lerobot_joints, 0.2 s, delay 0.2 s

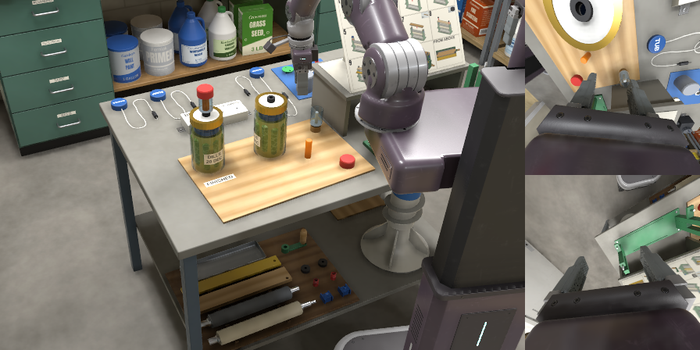R joints 17 18 9 112 0 40 -17, 404 -293 1142, 0 0 -100, 0 100 0, 94. L joints 10 59 13 71 6 39 -109, 542 260 958, -1 -6 -100, 100 -8 -1, 56. Torso joints 852. Base. Camera -970 608 1879, 77 -12 -63, -15 -99 2
{"right_j1.pos": 16.8, "right_j2.pos": 18.5, "right_j3.pos": 9.2, "right_j4.pos": 111.8, "right_j5.pos": -0.1, "right_j6.pos": 40.5, "right_j7.pos": -16.8, "right_grip.pos": 100, "left_j1.pos": 10.1, "left_j2.pos": 58.7, "left_j3.pos": 12.8, "left_j4.pos": 70.7, "left_j5.pos": 5.6, "left_j6.pos": 39.3, "left_j7.pos": -109.1, "left_grip.pos": 60, "t1.pos": 851.7, "forward.pos": 0.0, "left.pos": 0.0, "turn_left.pos": 0.0}

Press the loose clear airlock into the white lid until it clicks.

{"right_j1.pos": 16.9, "right_j2.pos": 18.3, "right_j3.pos": 9.2, "right_j4.pos": 112.0, "right_j5.pos": 0.0, "right_j6.pos": 40.4, "right_j7.pos": -16.9, "right_grip.pos": 100, "left_j1.pos": 4.3, "left_j2.pos": 74.1, "left_j3.pos": 9.6, "left_j4.pos": 56.7, "left_j5.pos": 10.0, "left_j6.pos": 39.3, "left_j7.pos": -91.8, "left_grip.pos": 60, "t1.pos": 851.8, "forward.pos": -0.1, "left.pos": 0.1, "turn_left.pos": 0.0}
